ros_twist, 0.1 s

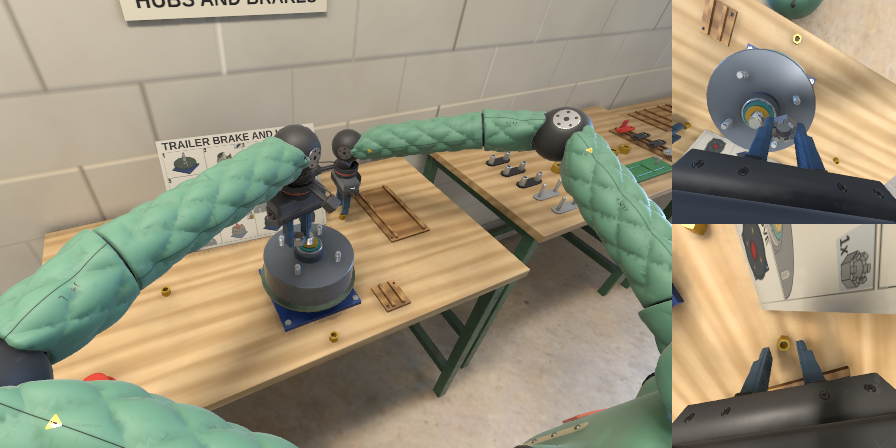R 904 49 47, 0 0 -100, 100 -5 0, 35. L 653 276 211, 0 0 -100, -28 96 0, 29. Base. Camera 98 456 757, 68 -33 -66, -39 -92 6

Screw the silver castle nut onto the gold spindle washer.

right_twist: {linear: {x: 0.000, y: 0.000, z: 0.000}, angular: {x: 0.00, y: 0.00, z: 0.00}}
right_gripper: {position: 0.035}
left_twist: {linear: {x: 0.051, y: -0.057, z: 0.033}, angular: {x: -0.02, y: 0.08, z: 1.12}}
left_gripper: {position: 0.019}
cmd_vel: {linear: {x: 0.000, y: 0.000}, angular: {z: 0.00}}
